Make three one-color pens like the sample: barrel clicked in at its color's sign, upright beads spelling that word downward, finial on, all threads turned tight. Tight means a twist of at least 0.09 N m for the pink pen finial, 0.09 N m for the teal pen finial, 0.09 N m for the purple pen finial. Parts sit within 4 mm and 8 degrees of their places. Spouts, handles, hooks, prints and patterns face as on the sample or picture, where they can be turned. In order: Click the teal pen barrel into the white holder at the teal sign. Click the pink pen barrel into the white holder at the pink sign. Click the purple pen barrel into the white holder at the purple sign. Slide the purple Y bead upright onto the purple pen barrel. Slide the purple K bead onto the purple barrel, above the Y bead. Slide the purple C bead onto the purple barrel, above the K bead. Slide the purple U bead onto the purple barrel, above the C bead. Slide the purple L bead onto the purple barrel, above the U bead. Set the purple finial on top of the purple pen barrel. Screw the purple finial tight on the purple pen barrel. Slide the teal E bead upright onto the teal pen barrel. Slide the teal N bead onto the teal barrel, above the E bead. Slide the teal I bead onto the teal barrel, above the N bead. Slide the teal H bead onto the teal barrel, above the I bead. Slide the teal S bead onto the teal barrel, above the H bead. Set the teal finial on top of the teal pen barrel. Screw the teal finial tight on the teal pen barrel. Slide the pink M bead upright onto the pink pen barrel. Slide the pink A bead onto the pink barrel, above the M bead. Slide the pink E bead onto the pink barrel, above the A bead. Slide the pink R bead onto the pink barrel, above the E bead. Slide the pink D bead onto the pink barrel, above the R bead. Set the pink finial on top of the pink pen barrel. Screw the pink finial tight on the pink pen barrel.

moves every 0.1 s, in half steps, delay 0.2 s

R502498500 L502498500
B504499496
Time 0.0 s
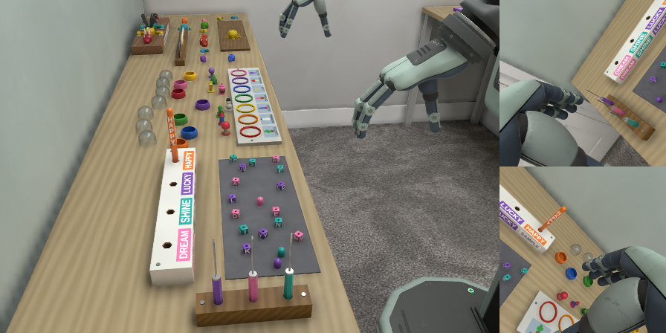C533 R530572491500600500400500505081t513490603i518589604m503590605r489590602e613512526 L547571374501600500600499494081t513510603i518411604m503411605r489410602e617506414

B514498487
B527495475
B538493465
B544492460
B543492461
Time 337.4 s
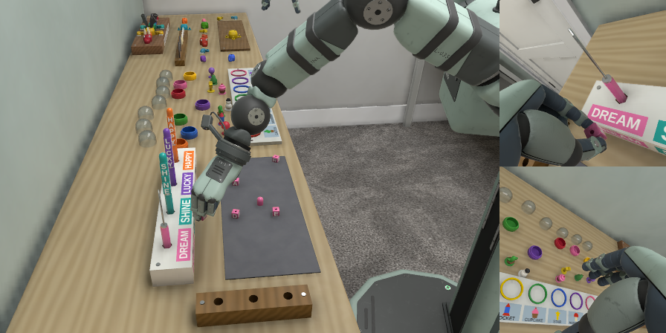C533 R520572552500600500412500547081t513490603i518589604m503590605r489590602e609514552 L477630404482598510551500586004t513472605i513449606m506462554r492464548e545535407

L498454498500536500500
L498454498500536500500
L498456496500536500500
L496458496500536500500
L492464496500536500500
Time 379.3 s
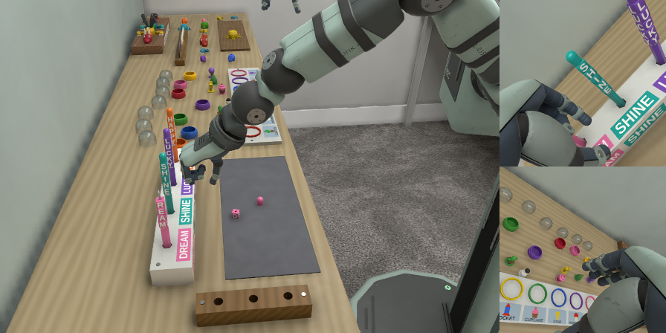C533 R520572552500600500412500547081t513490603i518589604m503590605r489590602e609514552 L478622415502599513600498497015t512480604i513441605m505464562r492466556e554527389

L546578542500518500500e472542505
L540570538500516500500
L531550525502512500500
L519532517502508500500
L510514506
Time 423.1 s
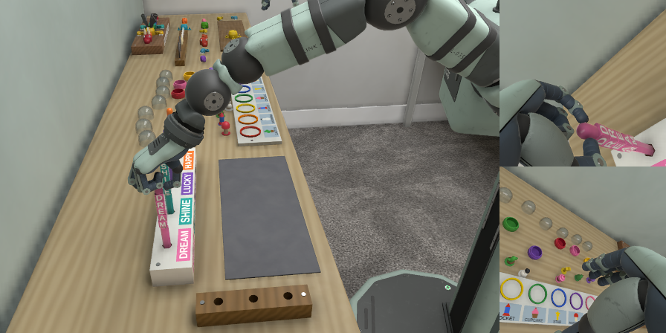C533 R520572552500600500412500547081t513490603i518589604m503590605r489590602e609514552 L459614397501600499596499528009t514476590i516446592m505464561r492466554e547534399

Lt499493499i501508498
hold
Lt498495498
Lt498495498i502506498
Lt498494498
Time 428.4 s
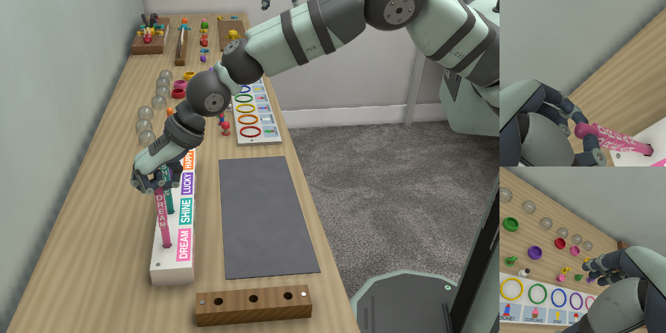C533 R520572552500600500412500547081t513490603i518589604m503590605r489590602e609514552 L459615398501600500596499528004t515473590i515450591m506463554r492465549e547534399

Lm500500502r500501502
Li499499500m500500502r500500502
Lt501500500m500500502
Lt501498500i500503500
Lt500496499i501506499r500500501
Lt500493498i501509498m500500501
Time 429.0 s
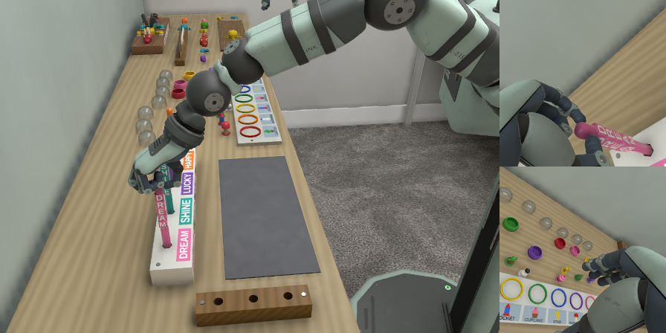C533 R520572552500600500412500547081t513490603i518589604m503590605r489590602e609514552 L459615398501600500596499528010t516476590i515445591m506463558r492465552e547534399

Lt498493498i501508498
Lr500500501
Li502506498
Lt498495498
Lt498494498i503506497
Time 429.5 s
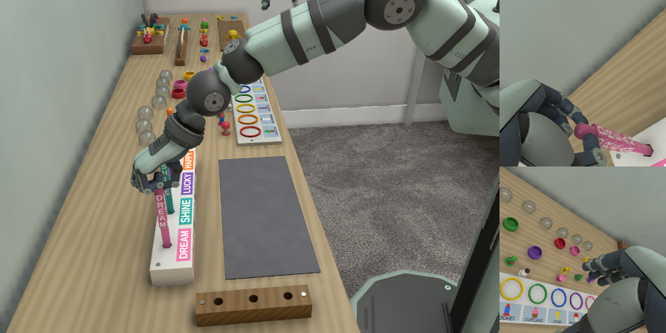C533 R520572552500600500412500547081t513490603i518589604m503590605r489590602e609514552 L459615398501600500596499528004t515473590i515450592m506463559r492465553e547534399

Lt497494498m500500501
Lt497493498i502506497
Li502507498
Lt499493498
Lt497499500i502502500
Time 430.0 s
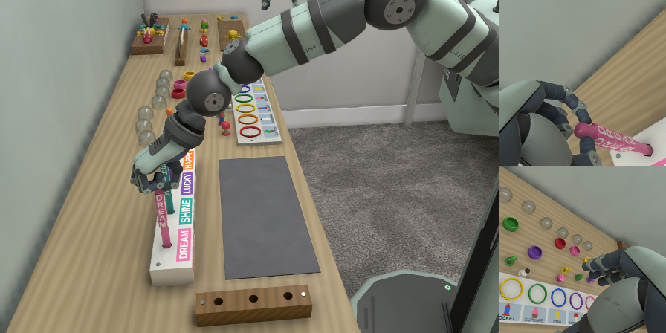C533 R520572552500600500412500547081t513490603i518589604m503590605r489590602e609514552 L459615398501600499596499528002t510472590i520451591m506463560r492465554e547534399

Lt496501500i502498500
Lt496503500i503496500
Lt499503500i502496500
Lt504503500i497495500
Lt509503500i493496500
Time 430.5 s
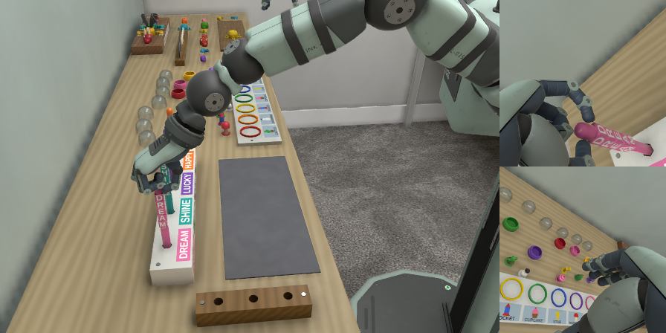C533 R520572552500600500412500547081t513490603i518589604m503590605r489590602e609514552 L459615398501600499596499528003t505472590i525451591m506463560r492465554e547534399

L502498500t510503500i490497500
Lt507501499i493500499
Lt504498499i497504499
Lt501494498i500507498
Lt500493499i501508499
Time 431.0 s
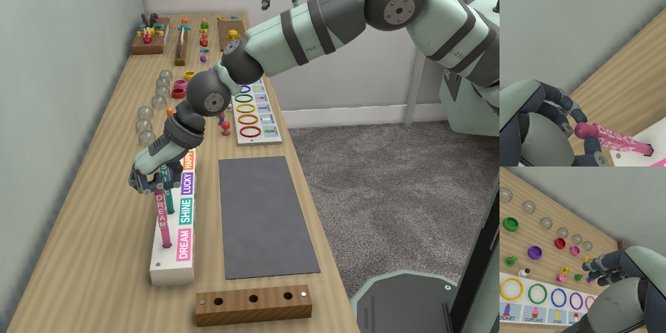C533 R520572552500600500412500547081t513490603i518589604m503590605r489590602e609514552 L459615398501600500596499528009t515476590i515446591m506463560r492465554e547534399

Lt499494499i501506499
Lt498495499i501505498
Li502505497
Lt497494498
Lt497494498i503506498
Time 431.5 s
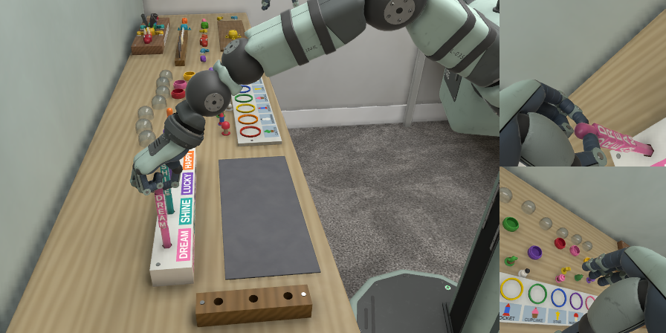C533 R520572552500600500412500547081t513490603i518589604m503590605r489590602e609514552 L459615398501600499596499528004t515473590i516450592m506463560r492465554e547534399

Lt497493498
Lt498493498i502507498
Lt499493498
hold
Lt497500500i503500500
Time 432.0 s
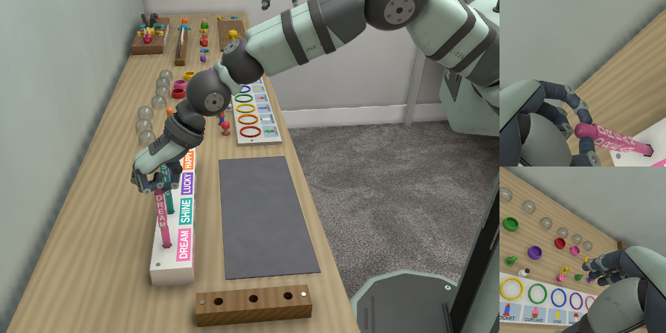C533 R520572552500600500412500547081t513490603i518589604m503590605r489590602e609514552 L459615398501600499596499528002t509472590i521452592m506463560r492465554e547534399

Lt496502500i504497500
hold
Lt501503499i499495499
Lt506503499i494495499
Lt510503500i491496500
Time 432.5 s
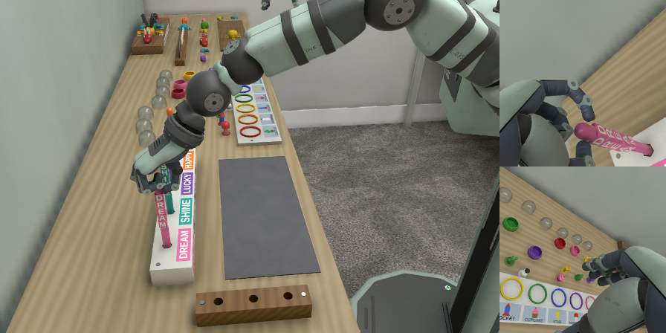C533 R520572552500600500412500547081t513490603i518589604m503590605r489590602e609514552 L459615398501600499596499528004t505473590i525450592m506463560r492465554e547534399

Lt509502500i492498500
Lt506499500i496502500
Lt502496499i499506499
Lt501493498i501509498
Lt499494498
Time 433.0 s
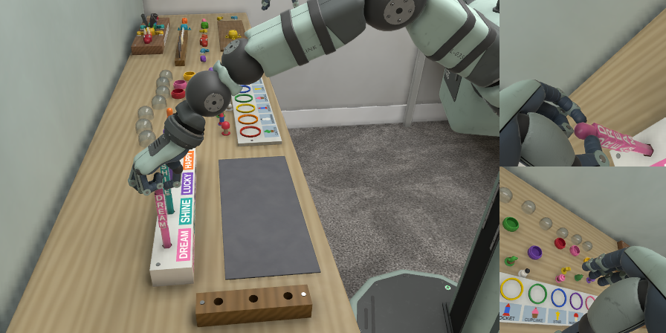C533 R520572552500600500412500547081t513490603i518589604m503590605r489590602e609514552 L459615398501600500596499528008t516475590i515447591m506463560r492465554e547534399

hold
Lt497495499i501505498
Li502505498
Lt497494498i503506498
Lt497493498
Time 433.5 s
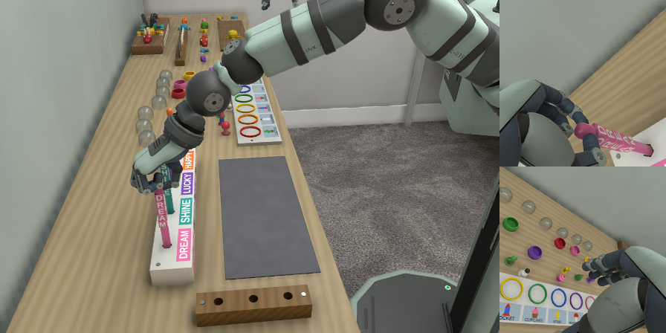C533 R520572552500600500412500547081t513490603i518589604m503590605r489590602e609514552 L459615398501600499596499528004t515473590i516450591m506463560r492465554e547534399

Lt497493498i502507498
Lt498493498
Lt499493498
Lt497499500i502501500
Lt496502500i503498500
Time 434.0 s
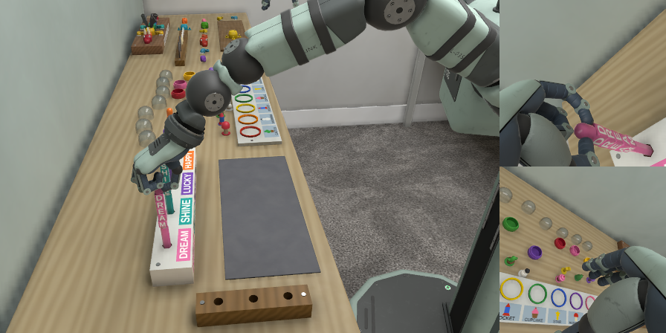C533 R520572552500600500412500547081t513490603i518589604m503590605r489590602e609514552 L459615398501600499596499528001t509471590i521453592m506463560r492465554e547534399

Li503496500
Lt500503499i501495499
Lt505503500i497495500
Lt509503500i492496500
Lt510502500i491497500
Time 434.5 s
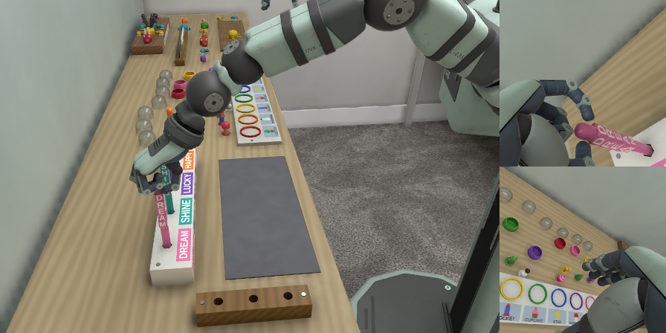C533 R520572552500600500412500547081t513490603i518589604m503590605r489590602e609514552 L459615398501600499596499528005t505474590i524449591m506463560r492465554e547534399

Lt507500499i494501499
Lt503497499i498505499
Lt501494499i501508499
Lt499493499i501508498
hold
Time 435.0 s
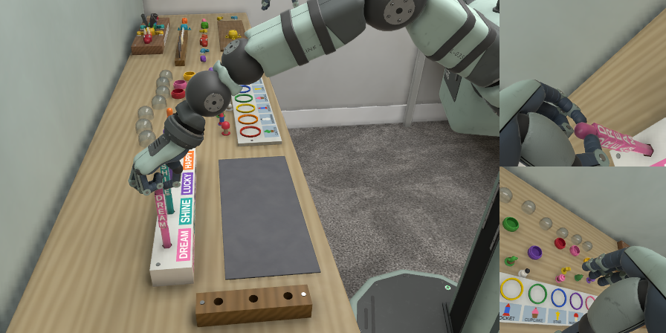C533 R520572552500600500412500547081t513490603i518589604m503590605r489590602e609514552 L459615398501600500596499528006t516474589i515449591m506463560r492465554e547534399

Lt498495499i501505498
Lt498495498
Lt497494498i503506498
Lt497494498
Lt497493498i503507498
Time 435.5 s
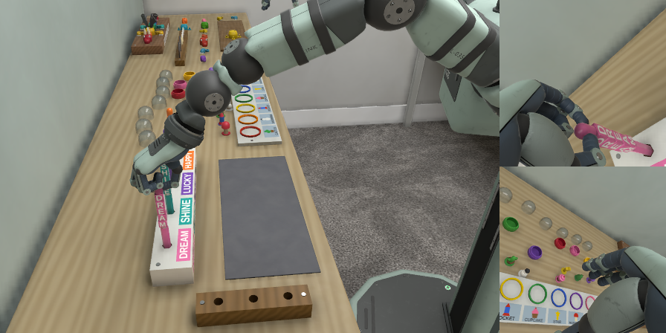C533 R520572552500600500412500547081t513490603i518589604m503590605r489590602e609514552 L459615398501600499596499528004t514473590i516450592m506463560r492465554e547534399

Lt498493498
Lt499493498
Lt498498499i502501499
Lt497501499i503499499
Lt496502500i504497500
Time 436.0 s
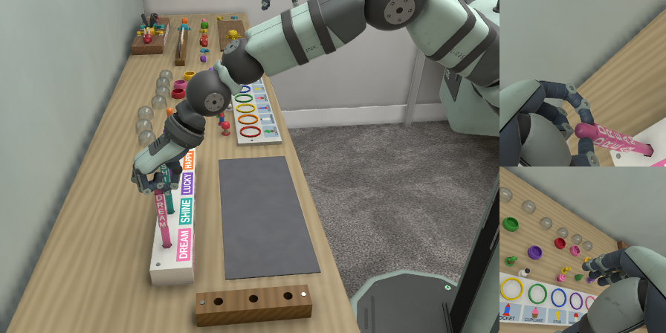C533 R520572552500600500412500547081t513490603i518589604m503590605r489590602e609514552 L459615398501600499596499528001t508471590i521452592m506463560r492465554e547534399

Lt497502500i502496500
Lt502503500i498495500
Lt507503500i493496500
Lt511503500i491497500
Lt509501500i493499500
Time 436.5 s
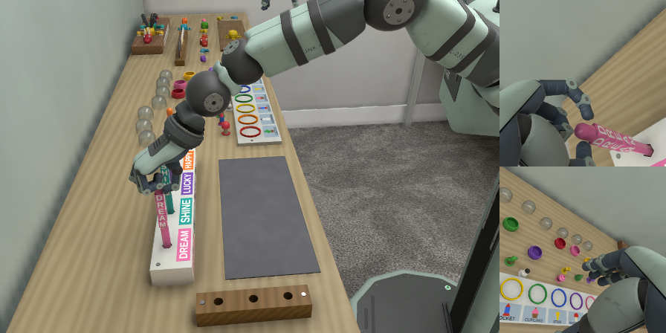C533 R520572552500600500412500547081t513490603i518589604m503590605r489590602e609514552 L459615398501600499596499528006t506474590i523448591m506463560r492465554e547534399

Lt505498499i496503499
Lt501495499i499507499
Lt500493498i501509498
Lt499494498
Lt498495499
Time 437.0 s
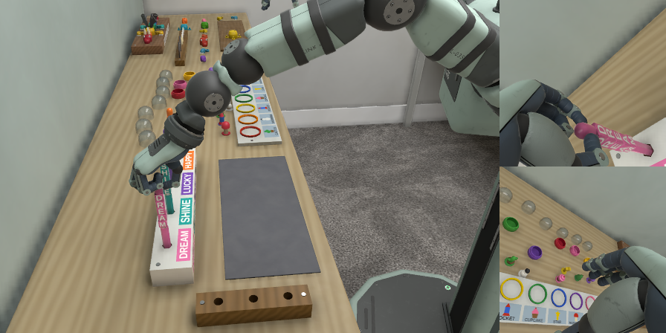C533 R520572552500600500412500547081t513490603i518589604m503590605r489590602e609514552 L459615398501600500596499528005t516474589i515450591m506463560r492465554e547534399

Li502505498
Lt497494498
Lt497494498i502506498
Lt497493498i502506498
Li502507498
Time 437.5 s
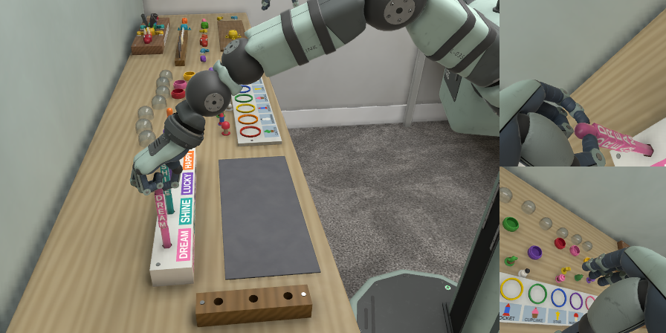C533 R520572552500600500412500547081t513490603i518589604m503590605r489590602e609514552 L459615398501600499596499528003t513473590i517450592m506463560r492465554e547534399

Lt498493497i502507497
hold
Lt497499499i502500499
Lt496502500i503497500
Li503496500
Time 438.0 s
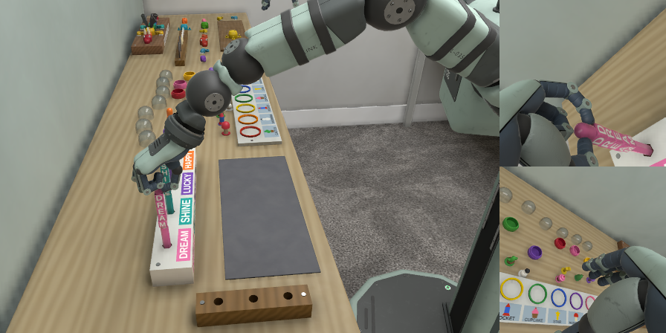C533 R520572552500600500412500547081t513490603i518589604m503590605r489590602e609514552 L459615398501600499596499528000t508471590i522453591m506463560r492465554e547534399

Lt500503500i500495500
Lt506503500i495495500
Lt510503500i491496500
Lt510502500i492497500
Lt506500499i495501499
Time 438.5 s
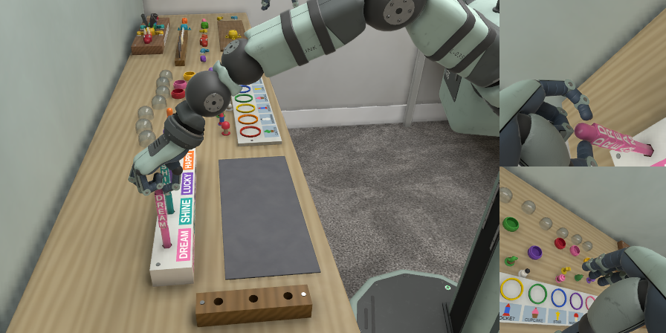C533 R520572552500600500412500547081t513490603i518589604m503590605r489590602e609514552 L459615398501600499596499528007t508474590i522447591m506463560r492465554e547534399

Lt502497499i498506499
Lt500493498i500509498
Lt499493499i501508498
hold
Lt498495499
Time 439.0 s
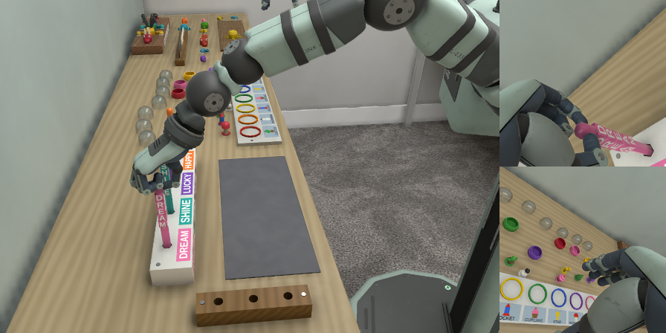C533 R520572552500600500412500547081t513490603i518589604m503590605r489590602e609514552 L459615398501600500596499528004t515473589i515450591m506463560r492465554e547534399

Li502506498
Lt497494498i503506498
Lt497494498i504506498
Lt497493498i503507498
Lt498493498
Lt499493498i500506497
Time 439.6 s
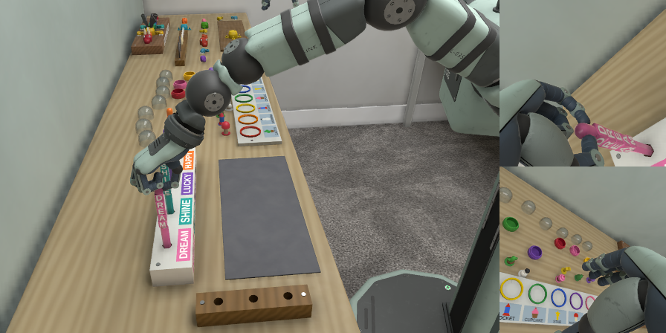C533 R520572552500600500412500547081t513490603i518589604m503590605r489590602e609514552 L459615398501600499596499528003t512473590i518451592m506463560r492465554e547534399

Lt498499500i502501500
Lt497501500i503498500
Lt496502500i503496500
Lt498502499i501496499
Lt503503499i497495499
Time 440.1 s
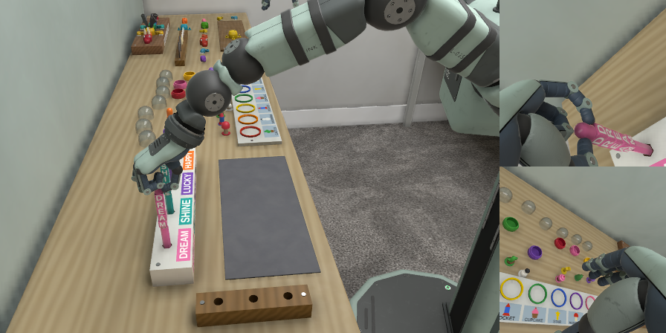C533 R520572552500600500412500547081t513490603i518589604m503590605r489590602e609514552 L459615398501600499596499528001t507472590i523453592m506463560r492465554e547534399

Lt508503500i492496500
Lt511503500i491497500
Lt508501500i494500500
Lt504498499i497504499
Lt501494499i500507499
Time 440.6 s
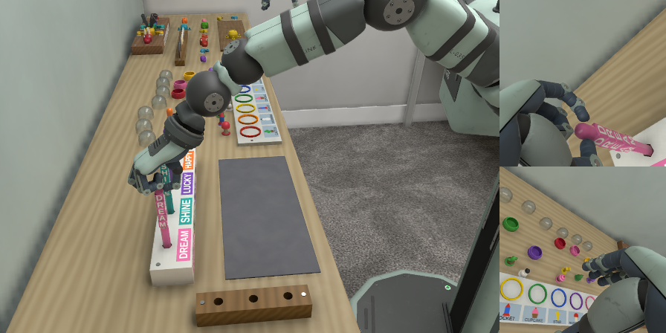C533 R520572552500600500412500547081t513490603i518589604m503590605r489590602e609514552 L459615398501600499596499528008t512475590i518446591m506463560r492465554e547534399

Lt500493499i501508499
Lt499494499i501506499
Lt498495499
Li502505497
Lt497495498i502506497
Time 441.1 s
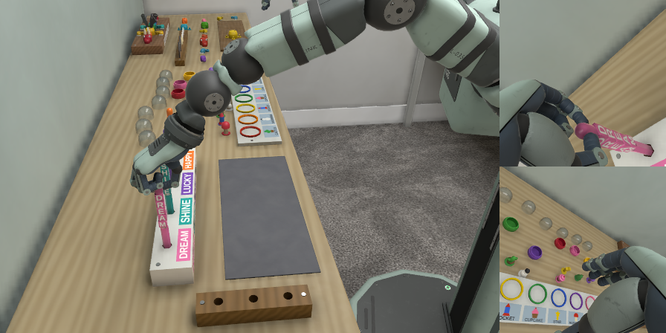C533 R520572552500600500412500547081t513490603i518589604m503590605r489590602e609514552 L459615398501600499596499528004t516473590i516450592m506463560r492465554e547534399

Lt497494497i503506497
Lt497493498
Lt497493498i502507498
Lt498493498
hold
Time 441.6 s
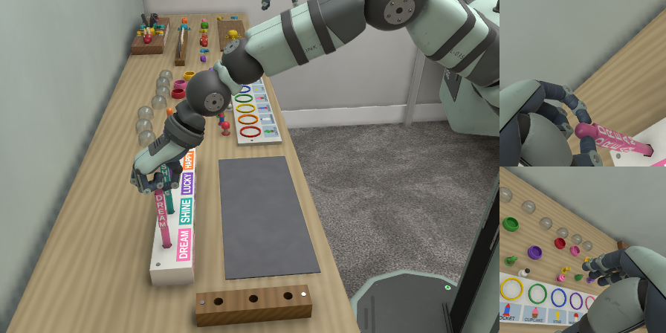C533 R520572552500600500412500547081t513490603i518589604m503590605r489590602e609514552 L459615398501600499596499528003t511472590i520451591m506463560r492465554e547534399

Lt497500500i502500500
Lt496502500i503497500
Lt497503500i503496500
Lt502503500i500495500
Lt507503500i495495500
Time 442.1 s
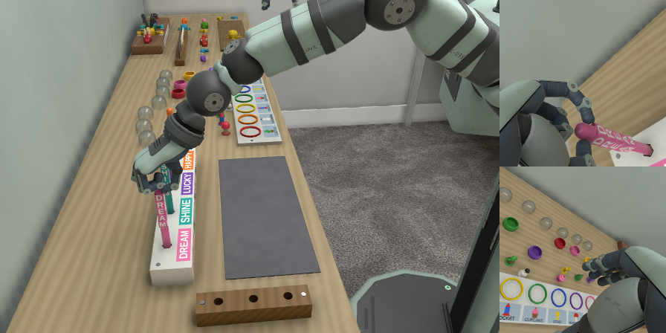C533 R520572552500600500412500547081t513490603i518589604m503590605r489590602e609514552 L459615398501600499596499528002t505472590i523451592m506463560r492465554e547534399

Lt510503500i491496500
Lt509501499i492499499
Lt505499499i495502499
Lt502496499i499506499
Lt501493499i501508499
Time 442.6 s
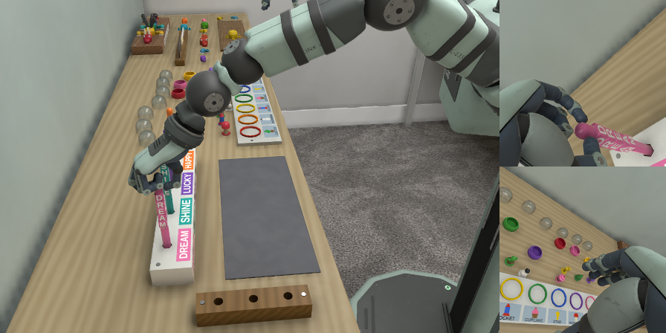C533 R520572552500600500412500547081t513490603i518589604m503590605r489590602e609514552 L459615398501600499596499528009t515476590i516446591m506463560r492465554e547534399

Lt499494499i501507498
hold
Lt498495498i501505497
Lt498495498i503506498
Lt497494498
Lt497494498i503506498
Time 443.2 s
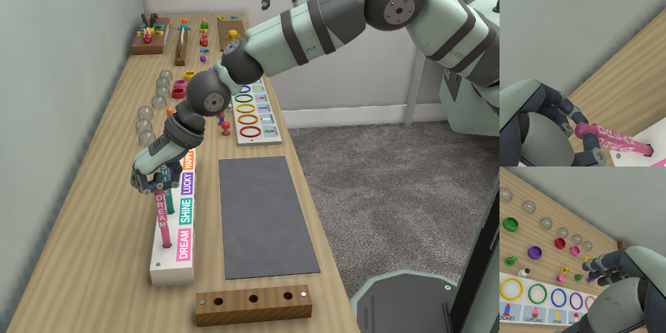C533 R520572552500600500412500547081t513490603i518589604m503590605r489590602e609514552 L459615398501600500596499528004t515473590i515450591m506463560r492465554e547534399

Lt497493498i502507497
Lt498493498
Lt499493498
Lt498499500i502501500
Lt496502500i503498500
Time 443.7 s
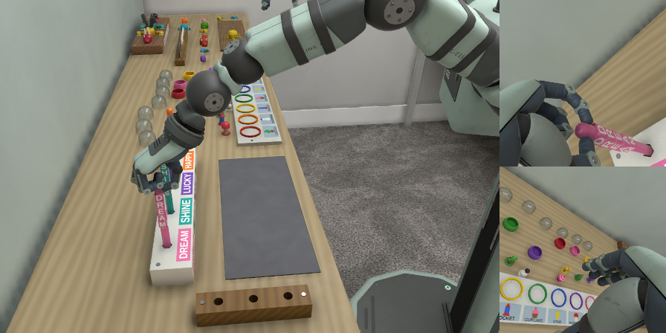C533 R520572552500600500412500547081t513490603i518589604m503590605r489590602e609514552 L459615398501600499596499528002t509472590i521452591m506463560r492465554e547534399

Li503496500
Lt499503500i501495500
Lt505503500i496495500
Lt509503500i492496500
Lt510502500i491497500
